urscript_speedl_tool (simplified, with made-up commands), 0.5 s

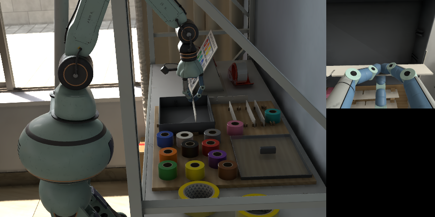R 73 648 1630, 4 100 3, 52 -5 85, 0, tips 0 -6 146, 6 3 146, -9 6 147. Base. Camera 736, -2 39 92, 100 5 0

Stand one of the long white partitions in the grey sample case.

speedl(in_tool([-0.004, -0.005, 0.013, 0.04, -0.03, 0.00]), a=5)
rq_move(238)
set_thumb([0.000, 0.000, 0.000])
set_index([0.000, 0.000, 0.000])
set_middle([0.000, 0.000, 0.000])
set_base([0.000, 0.000, 0.000])
